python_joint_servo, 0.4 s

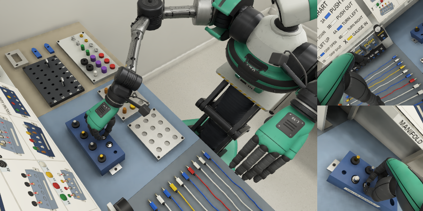R joints 92 40 -88 84 56 -61 52, 658 -163 67, 3 0 -100, 100 0 3, 0, tips 15 35 124, 16 57 126, 7 44 66, -10 41 58, -22 41 53. L joints 104 55 -61 116 76 -100 55, 475 181 296, 0 0 -100, -100 0 0, 96, tips 15 12 123, 21 -106 124, 4 -106 125, -13 -107 122, -28 -104 102. Torso joints 236. Base. Camera 814 157 727, -47 -37 -80, -74 66 13
right.servo_j([1.613, 0.695, -1.541, 1.464, 0.985, -1.068, 0.911])
right.gripper.move(0.000)
right.move_thumb(0.015, 0.035, 0.124)
right.move_index(0.016, 0.057, 0.126)
right.move_middle(0.007, 0.044, 0.066)
right.move_ring(-0.010, 0.041, 0.058)
right.move_little(-0.022, 0.041, 0.053)
left.servo_j([1.807, 0.965, -1.064, 2.030, 1.320, -1.744, 0.965])
left.gripper.move(0.096)
left.move_thumb(0.015, 0.012, 0.123)
left.move_index(0.021, -0.106, 0.124)
left.move_middle(0.004, -0.106, 0.125)
left.move_ring(-0.013, -0.107, 0.122)
left.move_little(-0.028, -0.104, 0.102)
torso.move(0.236)
base.move(0.000, 0.000, 0.000)

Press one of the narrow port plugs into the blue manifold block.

right.gripper.move(0.004)
right.move_thumb(0.015, 0.033, 0.124)
right.move_index(0.016, 0.059, 0.126)
right.move_middle(0.007, 0.044, 0.065)
right.move_ring(-0.010, 0.042, 0.058)
right.move_little(-0.021, 0.041, 0.053)
